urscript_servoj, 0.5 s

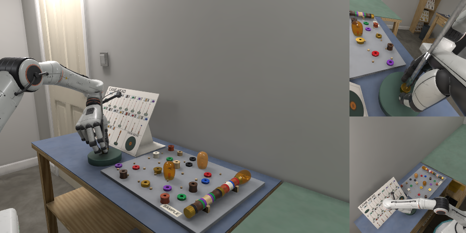R joints -44 41 67 -77 144 118, 519 286 52, 16 -22 -96, -61 -79 8, 28, tips 20 42 177, 34 91 178, 9 92 178, -15 60 80, -31 59 72. Torso joints 328. Base. Camera 220 -689 429, 54 80 -24, 83 -56 0
servoj([-0.7613, 0.7127, 1.1766, -1.3357, 2.5188, 2.0566])
rq_move(203)
set_thumb([0.020, 0.042, 0.177])
set_index([0.034, 0.091, 0.178])
set_middle([0.009, 0.092, 0.178])
set_ring([-0.015, 0.060, 0.080])
set_little([-0.031, 0.059, 0.072])
set_torso([0.328])
set_base([0.000, 0.000, 0.0000])

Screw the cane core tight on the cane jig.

servoj([-0.8744, 0.3938, 1.6739, -1.2322, 1.8079, 2.0520])
rq_move(178)
set_thumb([0.022, 0.034, 0.176])
set_index([0.034, 0.096, 0.177])
set_middle([0.009, 0.096, 0.178])
set_ring([-0.014, 0.059, 0.091])
set_little([-0.030, 0.056, 0.084])
set_base([0.000, 0.000, -0.0002])
